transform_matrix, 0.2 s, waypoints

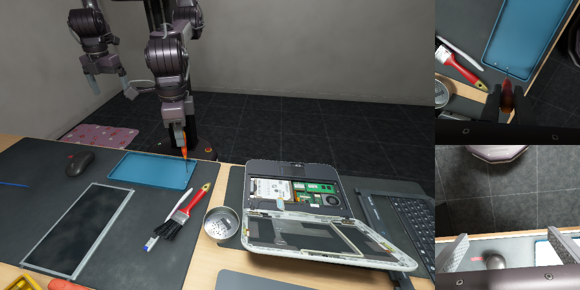R 442 32 925, 0 0 -100, 0 100 0, 110. L 608 339 890, 0 0 -100, -94 -34 0, 17. Camera 1023 550 1227, -75 -20 -63, -23 97 -4
right matrix: -1.000 0.000 -0.002 0.442 0.000 1.000 -0.002 0.032 0.002 -0.002 -1.000 0.925; gripper: 0.110
left matrix: 0.341 -0.940 0.001 0.608 -0.940 -0.341 -0.001 0.339 0.001 0.000 -1.000 0.890; gripper: 0.017

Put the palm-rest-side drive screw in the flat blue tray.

right matrix: -1.000 0.000 -0.001 0.443 0.000 1.000 -0.001 0.032 0.001 -0.001 -1.000 0.925
left matrix: 0.341 -0.940 0.001 0.607 -0.940 -0.341 -0.001 0.343 0.001 -0.001 -1.000 0.889; gripper: 0.000
